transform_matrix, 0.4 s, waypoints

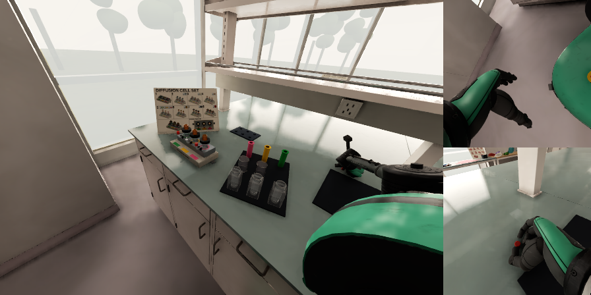R 276 -930 859, 46 -45 -77, -70 -71 -1, 12, tips 18 28 106, 17 67 108, 6 43 75, -10 40 66, -21 39 60. L 131 312 419, -13 16 -98, -99 7 14, 96, tips 15 12 123, 21 -106 124, 4 -106 125, -13 -107 122, -28 -104 102. Base. Head -32 28. Camera 124 -48 1338, 70 -47 -55, -53 -85 5
right matrix: 0.544 -0.701 0.461 0.276 -0.540 -0.713 -0.447 -0.930 0.642 -0.006 -0.767 0.859; gripper: 0.012; thumb: 0.018 0.028 0.106; index: 0.017 0.067 0.108; middle: 0.006 0.043 0.075; ring: -0.010 0.040 0.066; little: -0.021 0.039 0.060
left matrix: -0.087 -0.987 -0.131 0.131 -0.985 0.066 0.161 0.312 -0.151 0.143 -0.978 0.419; gripper: 0.096; thumb: 0.015 0.012 0.123; index: 0.021 -0.106 0.124; middle: 0.004 -0.106 0.125; ring: -0.013 -0.107 0.122; little: -0.028 -0.104 0.102
base: 0.000 0.000 0.000
head: -0.558 0.490

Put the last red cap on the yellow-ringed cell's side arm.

right matrix: 0.544 -0.701 0.461 0.276 -0.540 -0.713 -0.447 -0.930 0.642 -0.006 -0.767 0.858; gripper: 0.010; thumb: 0.018 0.030 0.106; index: 0.017 0.064 0.108; little: -0.021 0.040 0.059
left matrix: -0.087 -0.988 -0.131 0.131 -0.985 0.066 0.161 0.312 -0.151 0.143 -0.978 0.419
